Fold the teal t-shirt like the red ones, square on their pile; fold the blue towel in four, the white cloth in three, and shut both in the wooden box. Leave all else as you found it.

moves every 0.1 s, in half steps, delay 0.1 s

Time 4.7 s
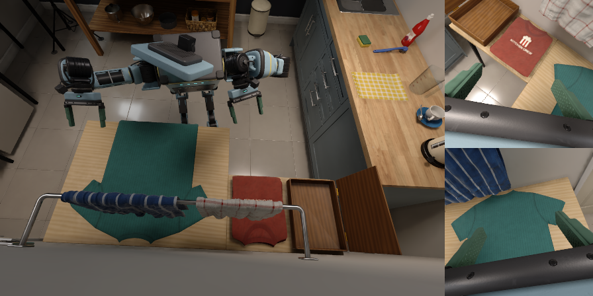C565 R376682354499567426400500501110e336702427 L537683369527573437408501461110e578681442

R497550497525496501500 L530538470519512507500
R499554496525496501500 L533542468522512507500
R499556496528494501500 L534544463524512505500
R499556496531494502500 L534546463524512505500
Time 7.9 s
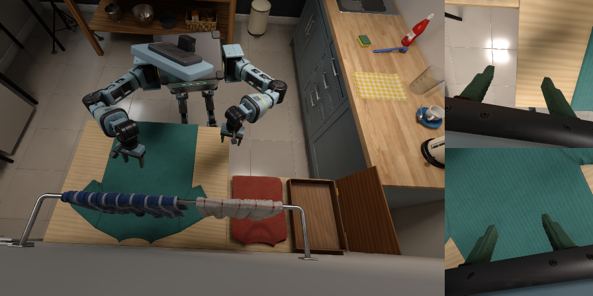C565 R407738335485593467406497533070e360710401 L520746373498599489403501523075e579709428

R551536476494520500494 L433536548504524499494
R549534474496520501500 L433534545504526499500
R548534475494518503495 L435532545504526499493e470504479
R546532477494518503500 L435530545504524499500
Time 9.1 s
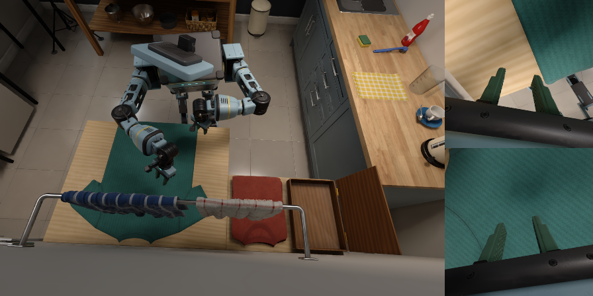C565 R434756321470589466425499566042e394716389 L482763400500600499424501565042e558715414

L487502509
R500500500500500500500
hold
hold
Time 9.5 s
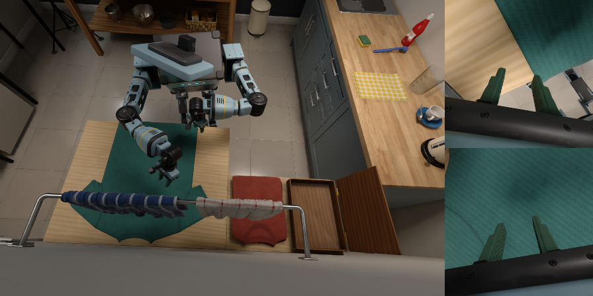C565 R437759320468588466428500569042e397717388 L478765403500600500428500569042e555715413

B500499501
B500496505
B499492511
B499488516
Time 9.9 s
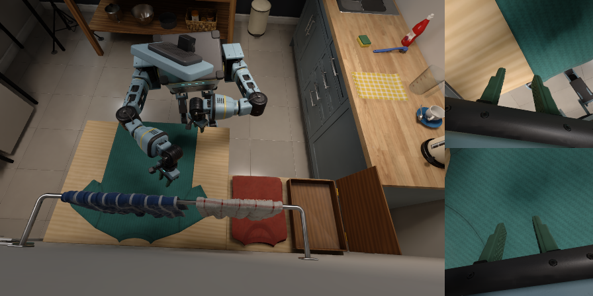C565 R438759319468588466427500568042e397717388 L478765403500600500427500568042e554715413

B498484521
B498480526
B498476530
B498474534
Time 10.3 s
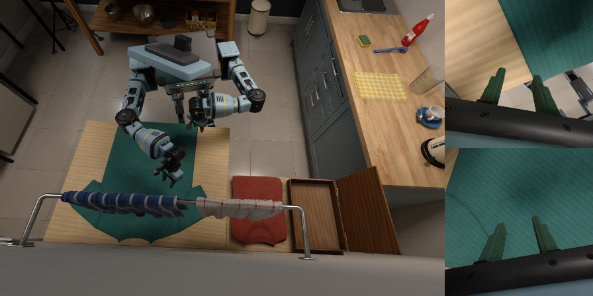C565 R442759318470588464423500564042e397717383 L477765404500600500423500564042e553715419

B498471539
B498468542
B498466544
B498464547
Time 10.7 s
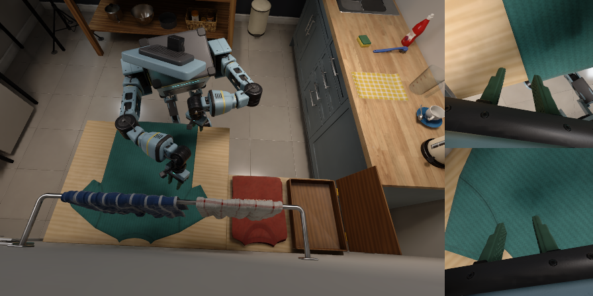C565 R451759315474588461416500555042e399717376 L476765405500600500416500555042e549715428

B498463549
B498462551
B497461551
B497461550
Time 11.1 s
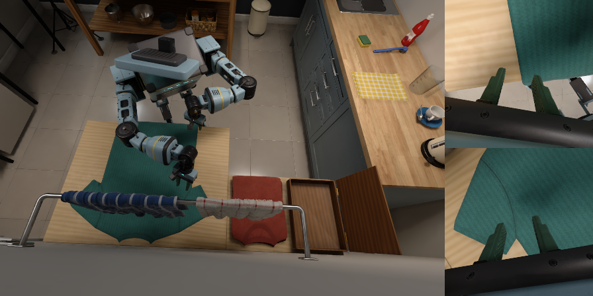C565 R463759313481588457409500540042e402717366 L473765406500600500409500540042e543715439

B498461550
B498462550
B498463548
B498465546
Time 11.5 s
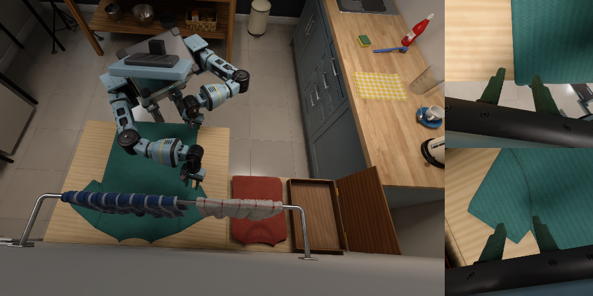C565 R475759313487588455404500526042e406717356 L471765406500600500403500526042e535715450

R500500500 B498467544
B498469541
B498472537
B498475532
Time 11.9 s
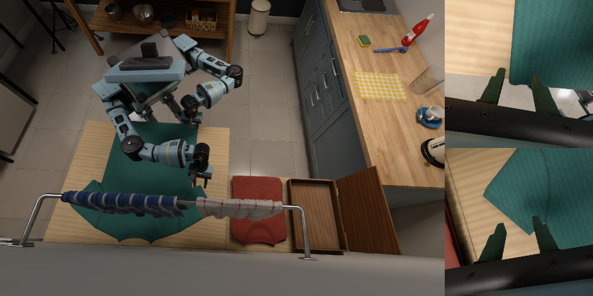C565 R484759315493588454401500515042e412717348 L469765406500600500401500515042e527715458

B498478529
B498482525
B498485520
B499489514
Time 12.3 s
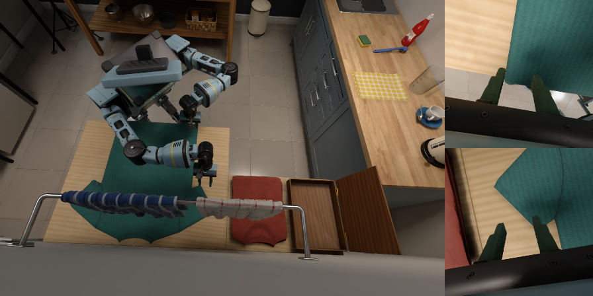C565 R491759317497588453400500505042e416717343 L467765406500600500400500505042e520715463

B500493509
hold
hold
hold
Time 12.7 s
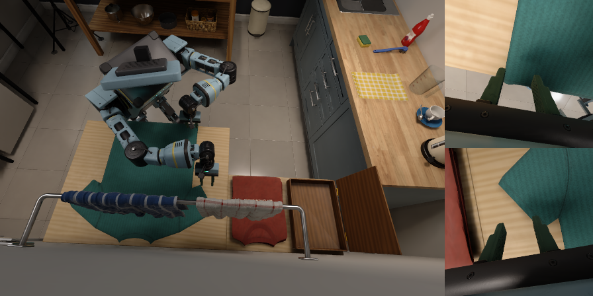C565 R493759317498588453400500503042e417717341 L467765406500600500400500503042e518715465

hold
hold
R502504482497500500500 L498506507
R502510463494500500500 L498512515
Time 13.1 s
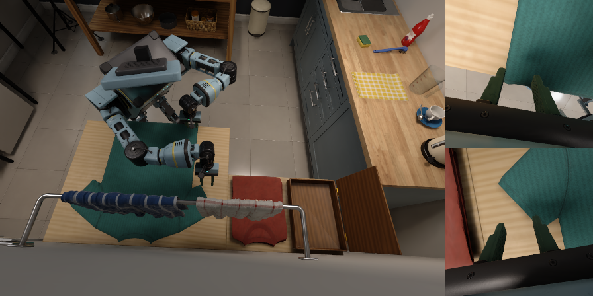C565 R493759317498588453400500503042e417717341 L467765406500600500400500503042e518715465

R502518452494500500500 L496518520
R503522446493500501500 L495522521
R504528445492500500500 L495526521500502500500
R503532446492500500500 L498528518
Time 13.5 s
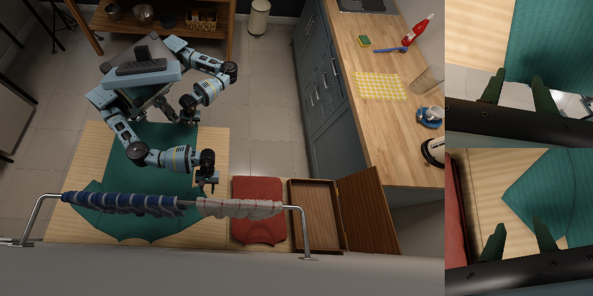C565 R493762308498586450400500503042e418719342 L466768410500600500400500503042e520717467

R502538449490500501500 L499530511
R502540455490500501500 L498530507
R502540463 L500530503
R499542469496500498500 L500528500
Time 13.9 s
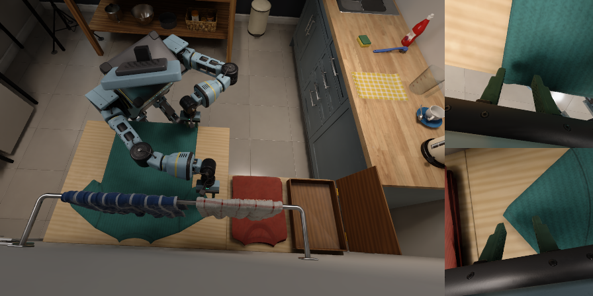C565 R494771296498583444400499504042e420724343 L466775413500600500400500504042e521721468

R498540477 L499526499
R499536484 L500522500
R500520492 L500512500
hold
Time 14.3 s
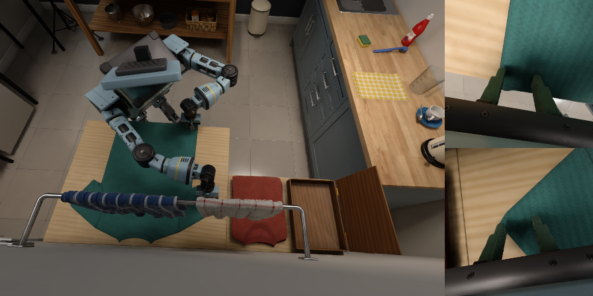C565 R493779291498582443400500503042e421729344 L466780413500600500400500504042e521724468

hold
R500500500
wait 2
R499502499 L500502500
R500504497 L500506500
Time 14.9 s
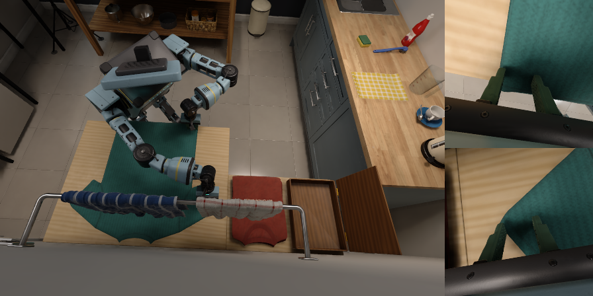C565 R494779291498582442400500503042e421729344 L466780413500600500400500504042e521725468

R499506496 L500508500
R500506497 L500506500
R499506496 L500504500
R502504496 L500504500
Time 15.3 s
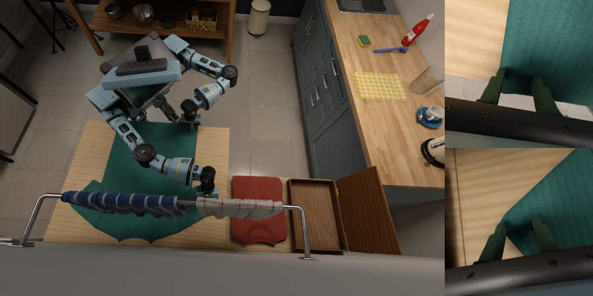C565 R493781290498582443400500504042e421730344 L466782413500600500400500504042e521725468

R500502497 L500504500
hold
hold
hold
R501502499 L500502500
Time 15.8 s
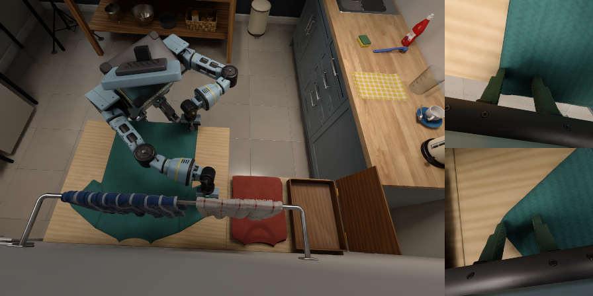C565 R493781290498582442400500503042e421730344 L466782413500600500400500504042e521726468

R500504497 L500504500
R500506497 L500506500
R499506496
R499506496 L501506501
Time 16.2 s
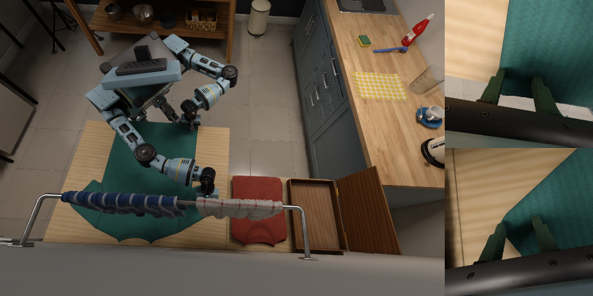C565 R493782289498582442400500503042e421730344 L466783413500600500400500504042e521726468

R500508497
R500508497
L500506500
R499508499501500501493 L499506501500500500493
R496508498 L496506501
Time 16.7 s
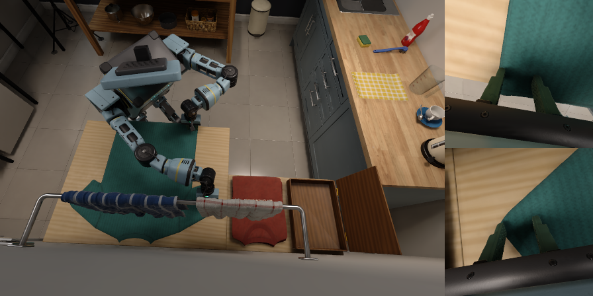C565 R493782289498582442400500503042e422731345 L466783413500600500400500504042e521726468

R494508497500502500490 L494506500501500499490
R493508498 L494506500
R493508498501500501493 L494506500500500500494
R493508498 L494506500
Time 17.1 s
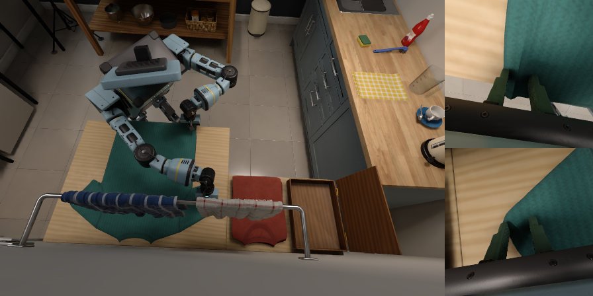C565 R493782289498581442400500504032e421731344 L465783413500600500400500504031e520726467

R493510498501500501495 L494506500500500500495
R493510498 L493506501
R492510500500500500495 L493506501501500499495
R492510500 L493506501
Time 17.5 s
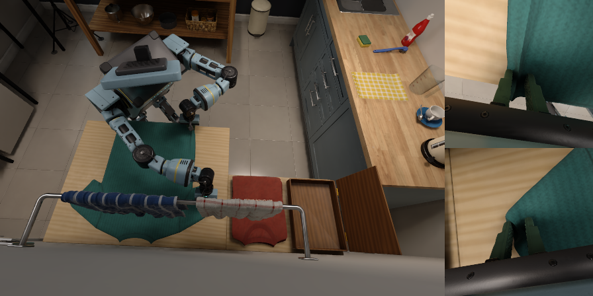C565 R492782289498582442400500504021e420731343 L464783413500600499400500504021e520726467

R492510500501500501494 L494506500501500501495
R493510498 L493506501
R493510498503500500496 L493506501500500500494
R492510500 L493506501500502500494
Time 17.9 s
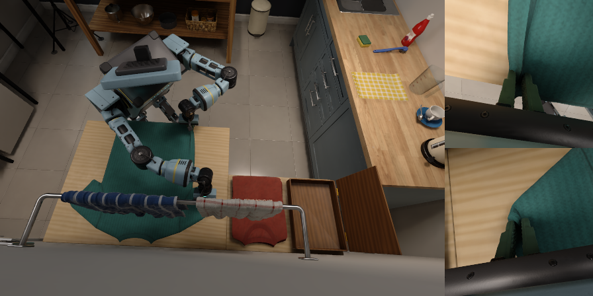C565 R490782289498581442400500504011e418731341 L463783413500600500400500503011e520726466

L494506500
R496510498
hold
L499504501500500500490
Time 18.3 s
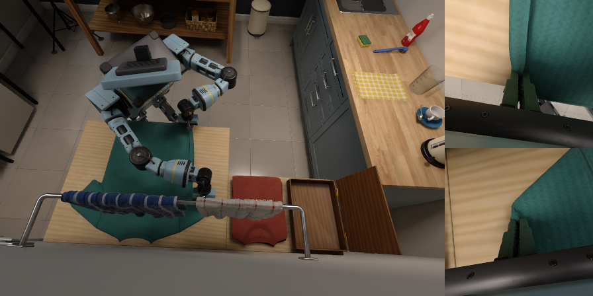C565 R489782289498582442400501504005e416731340 L462783413500600500400500504005e519726466

hold
L500506500
hold
R496512498501500501495
hold
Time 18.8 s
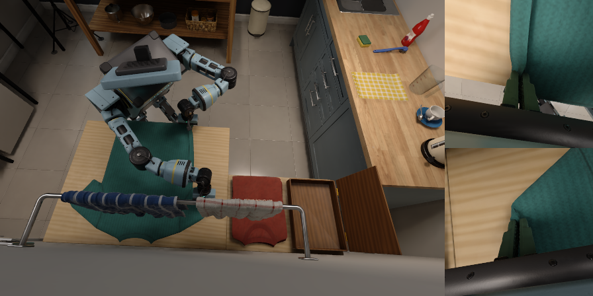C565 R489782289499582442400501504005e416731340 L462783413500600499400500504004e519726466

hold
R499510499
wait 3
R497500500 L500500500503500500500
R496486498 L497496500
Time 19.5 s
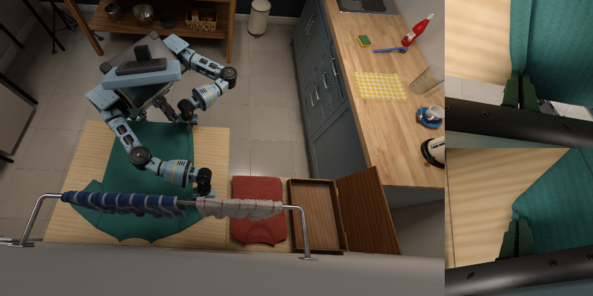C565 R489782289498582442400501504003e416731340 L462783413500600499400500504004e519726466

R493472498501500501500 L497490500
R489460502 L496484501
R481454503 L493480501
R474454502499500499500 L490480501
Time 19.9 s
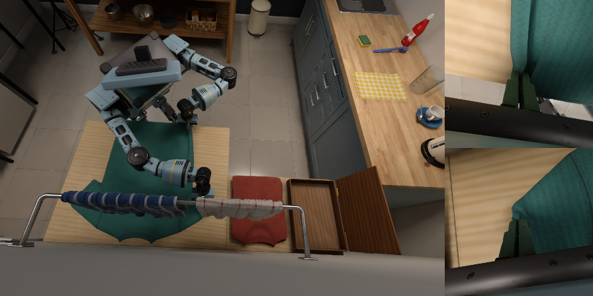C565 R488776289498582443400500503003e414728339 L461780413500600500400500504004e519725465

R465454500500498497500 L489478499
R456454502500498497500 L486478499
R448454502500498497500e435472470 L482480501
R440458503500498497500 L480482502
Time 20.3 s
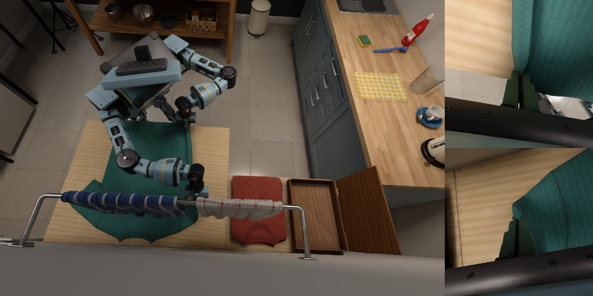C565 R482768289499582443400501503003e405724333 L459776413500600500400500504004e518723463

R435464502502498496500 L479484500
R428468504502498496500 L476486500
R423472502500498494500 L474486502
R422478503500496494500 L474488502
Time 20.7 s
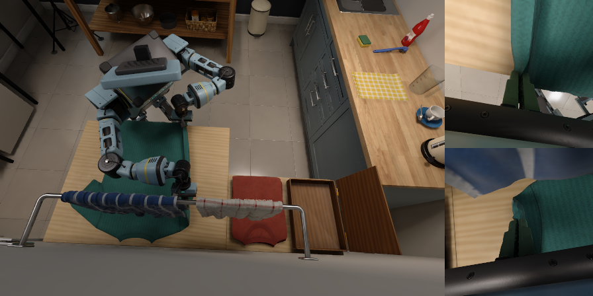C565 R466758290503582443400504501003e388720327 L454772413500600501400500504004e516720460

R425482503500496494500 L474492502
R429488502499496496500 L476494500
R440494503500496497500 L480496499
R453498502500498497500e446496500 L484498501
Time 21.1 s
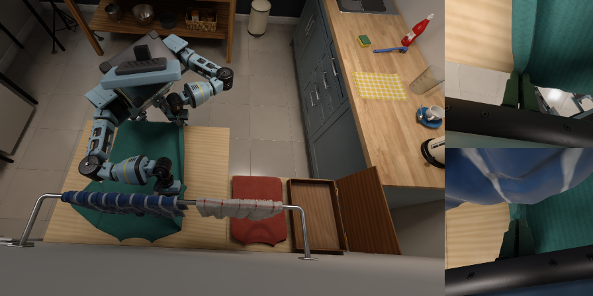C565 R450754291509581442400509498003e370720324 L449770414500600500400500504004e513719456

R474498502
L497500500
hold
hold
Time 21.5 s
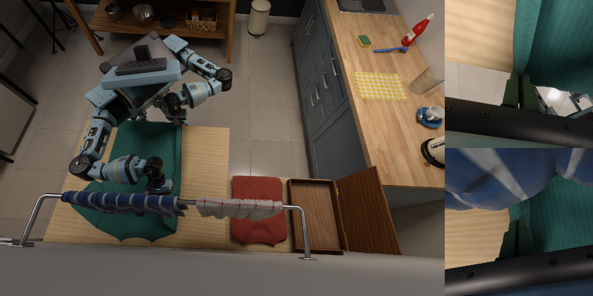C565 R444753291510581443401510497003e362720324 L447770414500600501400500504004e512719455

hold
hold
hold
hold
